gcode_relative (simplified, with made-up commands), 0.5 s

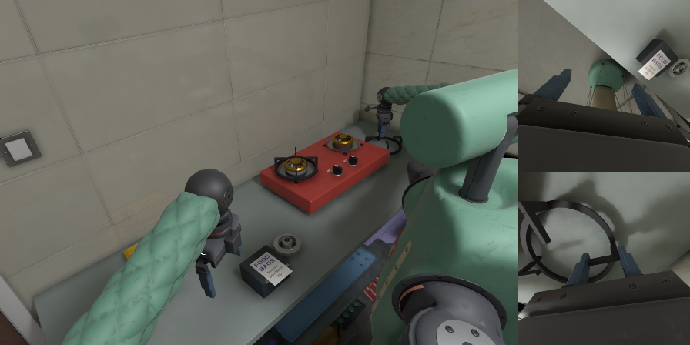R 270 -1153 65, 0 -2 -100, 32 -95 2, 50. L 486 145 319, 0 0 -100, 0 -100 0, 110. Base. Camera 193 522 863, 38 -75 -54, -91 -40 -7

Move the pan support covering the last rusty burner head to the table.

T1 G91 G1 X0.2 Y0.6 Z-6.3 A0.2 B-0.2 C0.0 S67.9
T2 G91 G1 X-0.3 Y0.3 Z0.1
